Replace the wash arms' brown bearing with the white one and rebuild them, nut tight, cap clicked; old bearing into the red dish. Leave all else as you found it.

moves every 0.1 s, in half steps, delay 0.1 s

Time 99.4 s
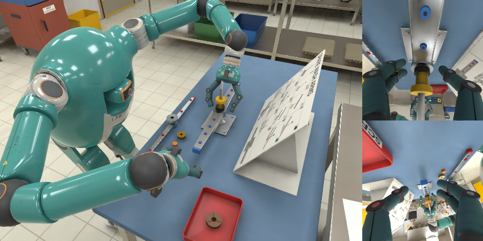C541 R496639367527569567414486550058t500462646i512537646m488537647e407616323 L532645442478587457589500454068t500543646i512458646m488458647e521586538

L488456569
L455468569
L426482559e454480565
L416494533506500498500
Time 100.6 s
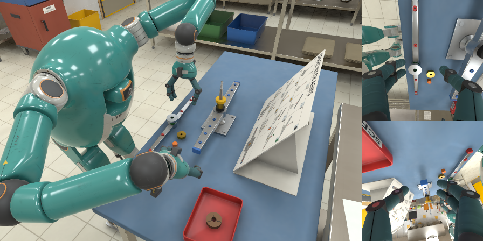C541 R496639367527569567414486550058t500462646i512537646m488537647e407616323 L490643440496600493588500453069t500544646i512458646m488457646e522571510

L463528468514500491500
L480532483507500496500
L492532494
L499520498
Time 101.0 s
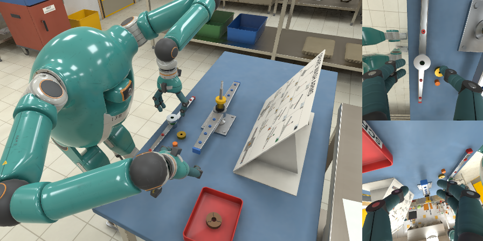C541 R496639367527569567414486550058t500462646i512537646m488537647e407616323 L485650435501600500588500453069t500544646i512458646m488457646e521572496

hold
L500500500
hold
L500502500t500496500i500504500m500504500
L500514500t500492499i500506500m500506500
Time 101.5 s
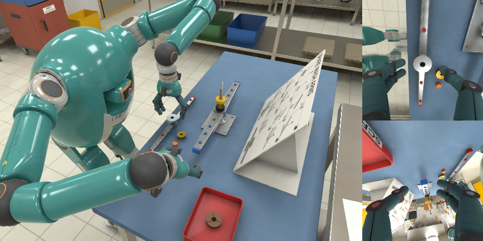C541 R496639367527569567414486550058t500462646i512537646m488537647e407616323 L484651435500600500588500453068t500543646i512458646m488458646e521572496

L502530499t500497500i500503500m500503500
L502544499t500491499i500507500m500507500e505518488
L500550500t500501500i500500501m500500501
L501542502i500499500m500499500
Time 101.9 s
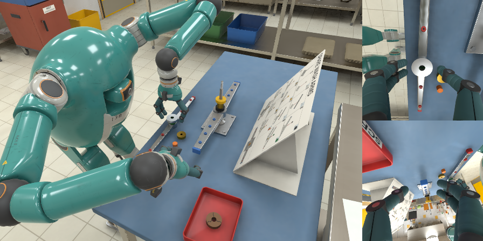C541 R496639367527569567414486550058t500462646i512537646m488537647e407616323 L485659435500600500588500453055t500536645i512464647m488464647e522576494

L500528500m500498500
L500514500
hold
hold
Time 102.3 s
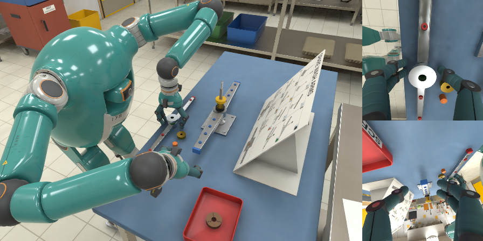C541 R496639367527569567414486550058t500462646i512537646m488537647e407616323 L485663435500600500588500453060t500539645i512461647m488462647e523579493

Lt500496500i500504500m500504500
Lt500488500i500512500m500512500
Li500512500
Lt500488500i500512500m500512500
Lt500496500i500504500m500504500
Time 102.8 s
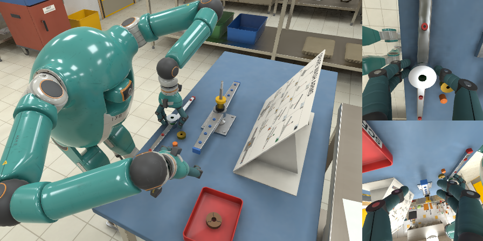C541 R496639367527569567414486550058t500462646i512537646m488537647e407616323 L485663435500600500588500453038t500528645i512473647m488473647e523579493

Lt500494499i500505499m500505499
Lt500486496i500511497m500511497
Lt500478492i500517495m500517495
Lt500479492i500517495m500516495
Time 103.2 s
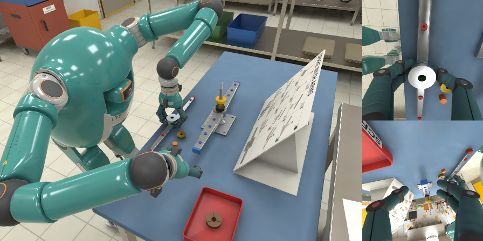C541 R496639367527569567414486550058t500462646i512537646m488537647e407616323 L485663435500600500588500453027t500522644i512478646m488478646e523579493

Lt500479491i500518494m500517495
Lt500479491
Lm500516495
hold
L500496500
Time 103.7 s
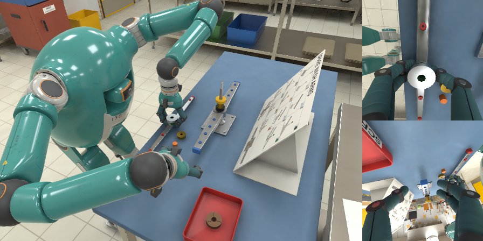C541 R496639367527569567414486550058t500462646i512537646m488537647e407616323 L485663435500600500588500453026t500522644i512478646m488479646e523579493

L500492500
L500482500
L500476500
L500482500
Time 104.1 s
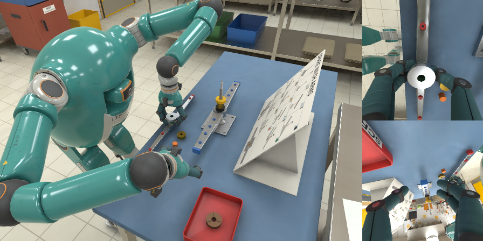C541 R496639367527569567414486550058t500462646i512537646m488537647e407616323 L485660435500600500588500453026t500522644i512478646m488479646e523577494

L500492500
hold
hold
L500482500
L500462500
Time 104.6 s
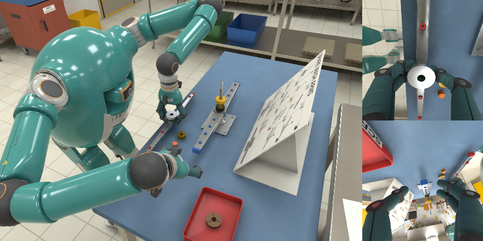C541 R496639367527569567414486550058t500462646i512537646m488537647e407616323 L485658435500600500588500453026t500522644i512478646m488479646e522576495

L500434500
L500410500e482450523
L506396505e481448531
L513392508e480452538
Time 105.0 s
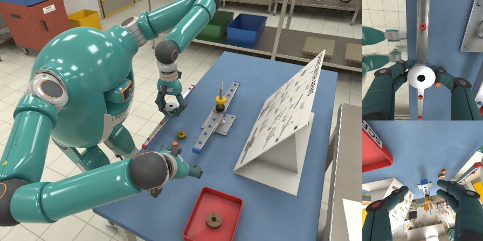C541 R496639367527569567414486550058t500462646i512537646m488537647e407616323 L485641436500600500588500453026t500521644i512478646m488479646e519567500

L523392512
L530396514
L540402514
L554414510
